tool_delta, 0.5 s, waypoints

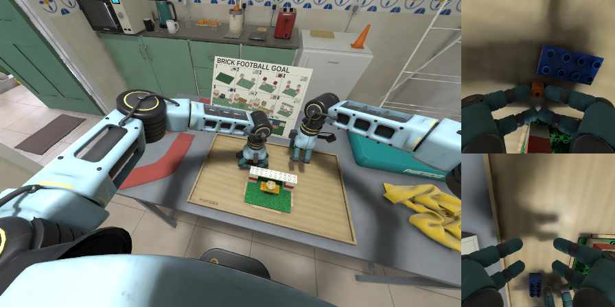R 254 485 364, 0 100 0, -20 0 -98, 38, tips 19 -27 111, 19 27 112, -19 27 112, -19 -27 112. L 87 538 349, 0 100 0, 100 0 0, 15, tips 18 15 109, 19 -16 109, -19 -7 109, -19 7 109. Base. Camera 547, 0 79 61, 100 0 0

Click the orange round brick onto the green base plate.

R500500500500500500499t500500500i500500499m500500499r500501499 L500500500500500500518t500511500i500491500m500486500r500514500 B500500500
